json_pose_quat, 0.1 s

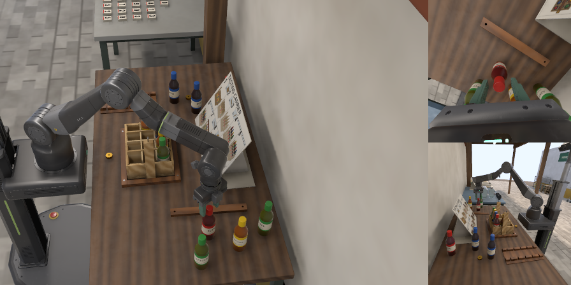R 618 -373 162, 0 0 -100, 84 55 0, 50. Base. Camera 438 -1366 1500, 13 69 -71, 99 -14 4
{"arm": {"position": [0.618, -0.373, 0.162], "rotation": [0.002, -0.475, -0.880, 0.000], "gripper": 0.050}, "base": [0.000, 0.000, 0.000]}

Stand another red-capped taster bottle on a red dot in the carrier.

{"arm": {"position": [0.617, -0.373, 0.157], "rotation": [0.001, -0.475, -0.880, 0.001]}}
